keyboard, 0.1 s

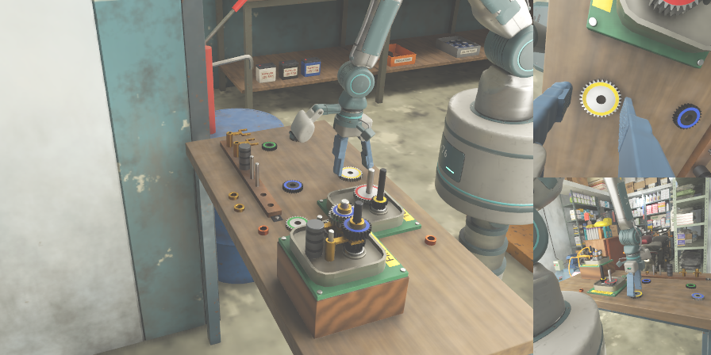R 192 739 1290, -9 100 -4, -93 -10 -35, 73. Base. Camera 1567, 0 51 86, 100 0 0

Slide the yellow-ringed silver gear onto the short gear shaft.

> f4 x7
